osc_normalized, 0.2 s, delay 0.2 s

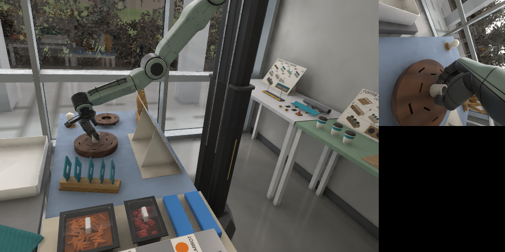R 554 -193 828, -43 5 -90, 10 -99 -11, 29, tips 19 28 148, 31 76 149, 8 77 149, -14 51 68. Base. Camera 814 975 1486, -52 -73 -44, -84 53 11

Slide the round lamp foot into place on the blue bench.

[-0.022, 0.079, 0.002, -0.004, -0.002, -0.072, 0.76, 0.000, 0.000, 0.000, 0.000, 0.000, 0.000, 0.000, 0.000, 0.000, 0.000, 0.000, 0.000, 0.000, 0.000, 0.000]
